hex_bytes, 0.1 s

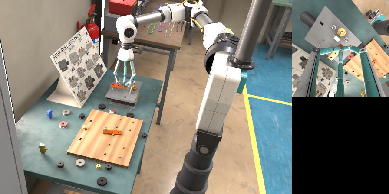R -13 795 1246, 4 100 -2, 1 -2 -100, 4, tips 0 -7 199, 7 5 199, -7 5 199. Camera 918, 7 57 82, 99 -12 0

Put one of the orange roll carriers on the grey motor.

7FB7FB81C800800800EC2800800800800800800800800800
